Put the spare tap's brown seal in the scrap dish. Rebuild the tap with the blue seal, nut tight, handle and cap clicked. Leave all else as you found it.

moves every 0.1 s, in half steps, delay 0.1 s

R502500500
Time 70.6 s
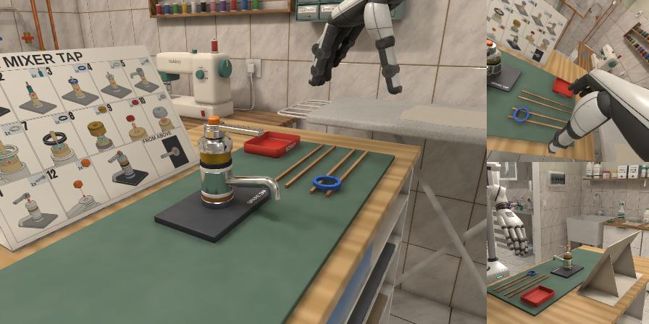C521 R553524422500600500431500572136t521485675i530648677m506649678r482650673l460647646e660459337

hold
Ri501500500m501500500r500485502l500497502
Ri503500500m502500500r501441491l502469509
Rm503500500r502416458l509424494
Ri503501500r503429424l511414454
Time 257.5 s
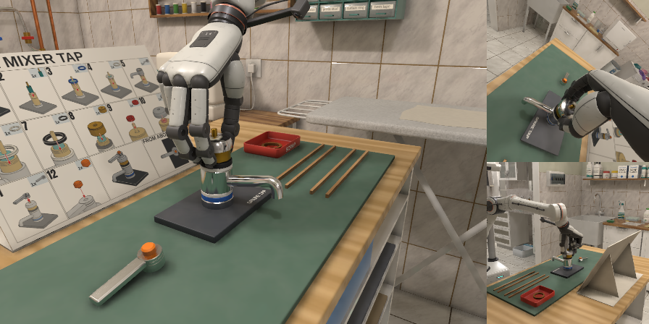C521 R488544384502600500438501421040t520534676i534596678m508595677r486557589l470556580e597476371

R504496500502570504500t504534490r500501496l500501497
R504496498502566502500
R504496498504562502500r500501496l500501497
R504496498504554502500
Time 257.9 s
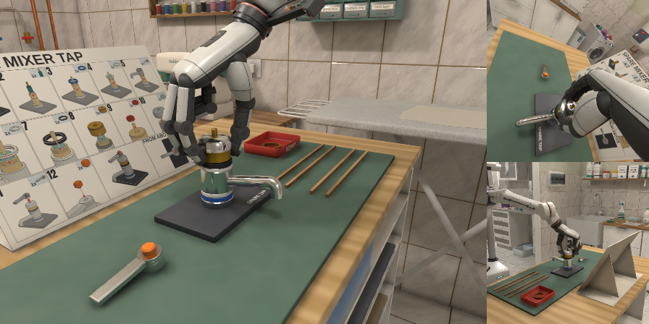C521 R488544384501600498406501465040t520535676i534596678m508596677r486558584l470558576e611466363

R504498498504550502500t505534490r499501497l500501497
R504498498504548500500
R504496498502546500500r499502498l500501499
R504498498502544500500
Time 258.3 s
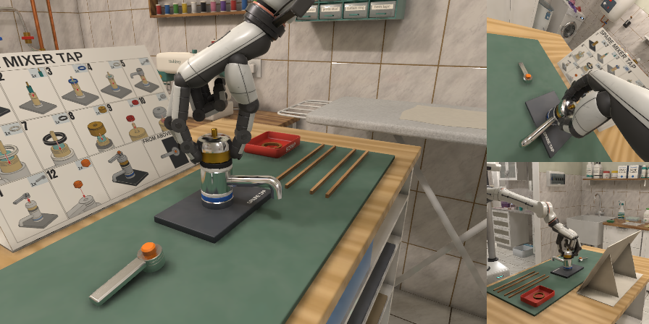C521 R488544384500600499400500504040t520535676i534596678m508596677r486559581l469559573e618463357

R504498498502542500500
R504498498502544498500
R504498498502546498500
R502498498504550498500
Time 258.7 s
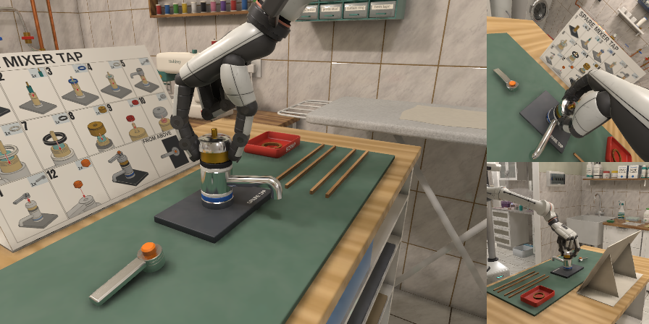C521 R488544384500600499407500537040t521535676i534597678m508596677r485560580l469559572e620462354

R502498498502558498500
R502498498502568498500
R502498498502578498500
R502498498502584498500
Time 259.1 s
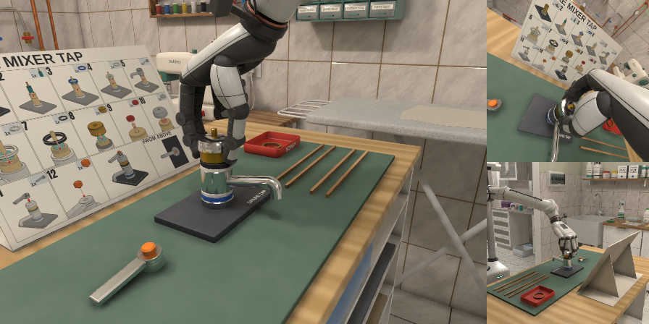C521 R488544384499600499432500574040t521535676i534597678m508596677r485560580l469559572e616463352

R502498498502586496500
R502498498502586496500
R502498498502582496500
R502496498500576496500
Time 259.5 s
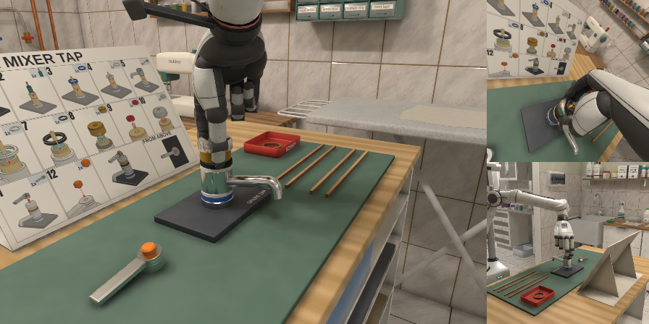C521 R488545384499600500490500600040t521535676i534597678m509596677r485560580l469559572e601470349

R502496500500568498500
R502498500500556498500
R502496500498544498500
R502498500498526498500
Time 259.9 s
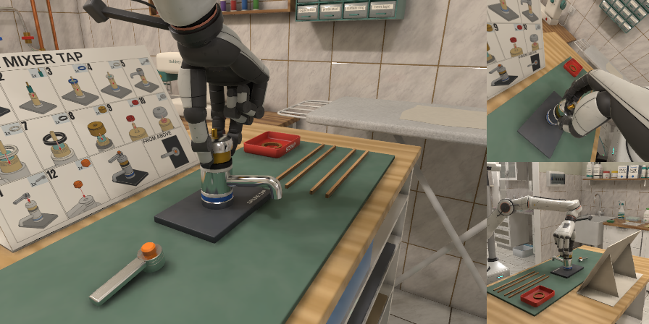C521 R488545384499600501541500591040t521535676i534597678m509596677r485560580l469559572e584484349

hold
R502498498500502498500
Rt503529492i498484496m500487495r500501499
Rt503524494i498486496m500489496l500500499
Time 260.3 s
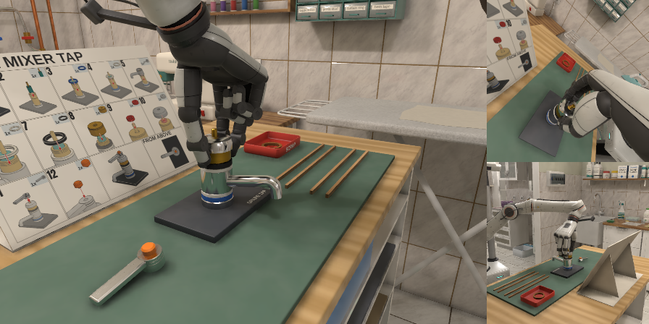C521 R488545384500600500552500586040t521535676i534597678m508596677r485560580l469559572e579489350

Ri498486497
Rt501511498i499494499m500495499l501500500
R502496500500498500500t499500500i499500500m499500500r500499500l500500501
R502498500500496500500t500499500i500501500m500501500
Rt500499500i500501500m500501500
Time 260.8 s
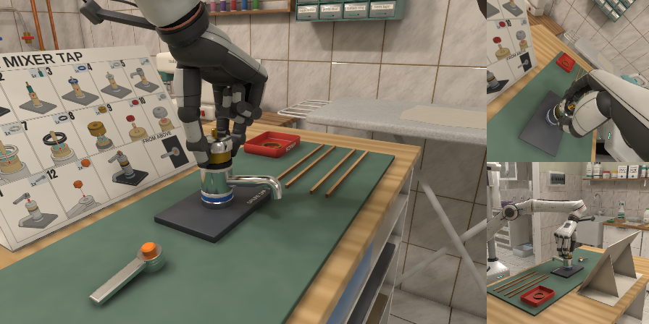C521 R488545384500600500551500586042t521534676i534598678m508597678r486561579l469559572e579489350

R504498498500496502500t500498500i500502500m501502500l501500500
R504498498500494502500t500497500i500503500m500504500
R504496500500486500500t500496500i500505499m500506499r500497504l501499502
R502498500500472500500t501498500r500498509l501497508
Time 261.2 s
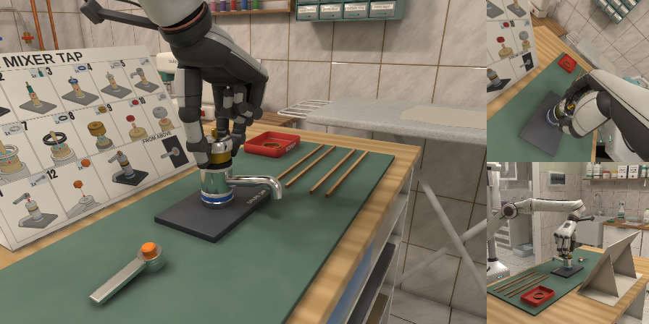C521 R488545384500600500548500588047t521531676i534601679m509600678r486560579l468559572e580487349

R502496500500454500500i500502500m500502500r500498507l501498506
R504496500500440502500r500500504l502497505
R504494500498430502500r500500503l501498504
R504494500498422502500
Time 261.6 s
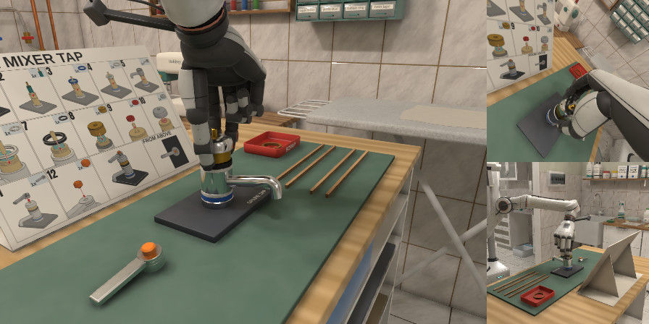C521 R488545384501600500517500598053t521529676i534604678m508604678r486557587l469556579e590477349

R504496500500416504500r500500503
R504496498500414504500r500500503l501501502
R504496500498416504500r500500503
R504494500498422504500r500500503l500501502
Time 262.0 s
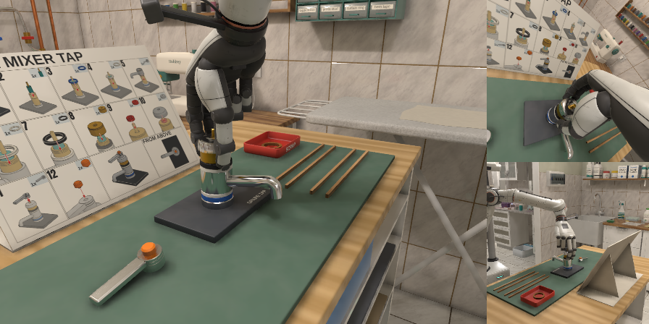C521 R488545384502600500456501590053t521529676i534604678m508604678r486557591l470555583e609466350

R504494502498426506500l500500501
R504494502498436506500
R504496504498446504500
R504496502498452504500
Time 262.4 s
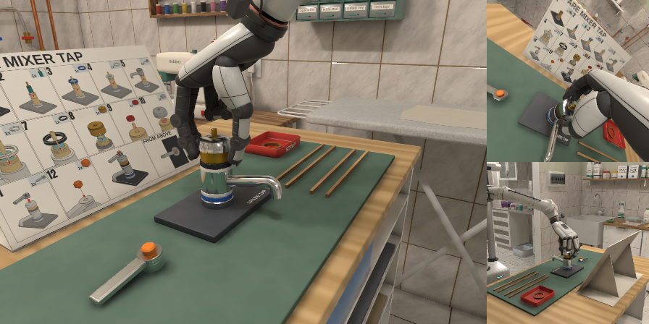C521 R488545384501600500415501552053t521529676i534604678m508604678r486557594l470555585e619462353

R504498502498456504500
R502498502498458502500
R502496504498456502500
R502498504498456502500
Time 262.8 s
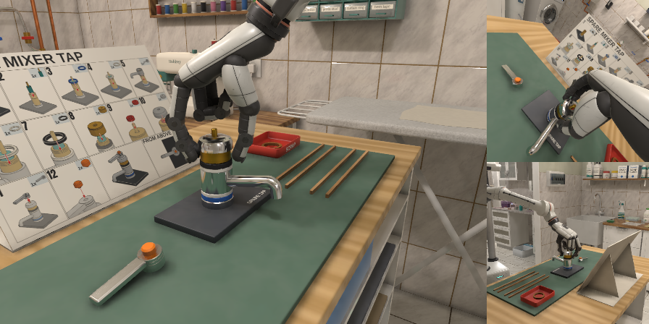C521 R488545384501600501402501519053t521529676i534604678m508604678r486557594l470555585e620462355

R504498502498454502500
R502498500498450500500
R502498502498446500500
R502496502496442500500
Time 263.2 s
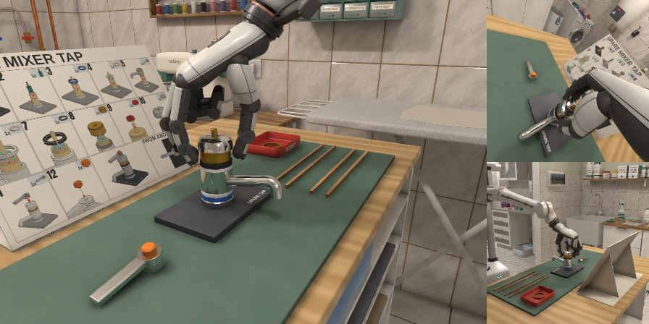C521 R488545384500600501401500483053t521529676i534604678m508604678r486557594l470555585e616464359

R502496502496436500500
R502498502496430500500
R502500502498428500500
R502498502498426498500
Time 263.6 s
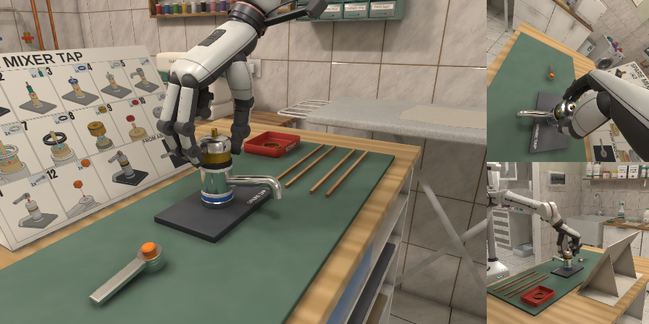C521 R488544384500600501421500439053t521529676i534604678m508604678r486557594l470555585e606470366

R504498502496424498500
R504500502496430498500
R502500500498440496500
R502498498498452496500
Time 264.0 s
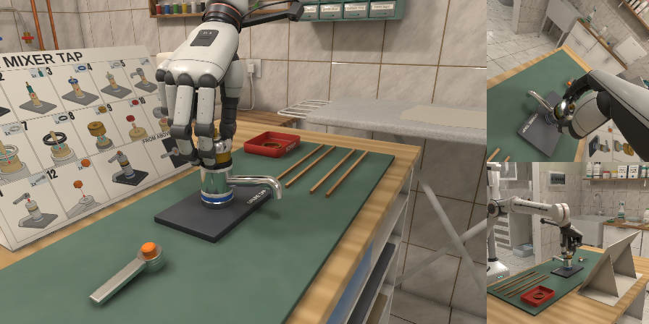C521 R488544385498600501465500406053t521529676i534604678m508604678r486557594l470555585e590483374

R502500498498468496500
R504500500498486496500
hold
R504500500500500498500
